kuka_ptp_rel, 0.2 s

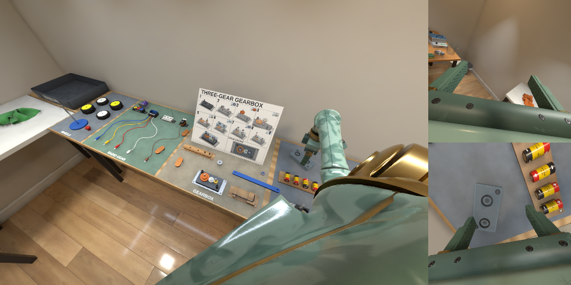R joints 0 31 47 88 76 -143 -10, 227 -627 83, -9 -3 -100, -37 93 1, 90. L joints 67 24 43 139 109 121 -59, 222 634 610, 32 95 -7, 91 -28 29, 110. Torso joints 427. Base. Head -31 48. Camera 106 -41 640, 57 -34 -75, -52 -85 0

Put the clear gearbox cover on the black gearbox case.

R: PTP_REL {A1 1.87, A2 0.85, A3 1.40, A4 -3.54, A5 -1.38, A6 2.30, A7 3.60}
R: GRIP(92.7)
